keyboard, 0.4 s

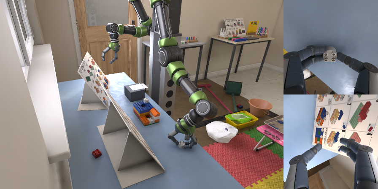R -256 453 1394, -44 84 -32, -77 -54 -34, 46, tips 0 -32 146, 12 31 147, -12 32 147. L 197 654 698, -6 100 1, -98 -6 17, 24, tips 0 20 128, 12 -20 131, -12 -21 131. Base. Camera 660, 0 47 88, 100 -1 0

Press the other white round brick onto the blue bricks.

L> x16 thumb 0 -2 -1 index 0 3 -2 middle 0 2 -2
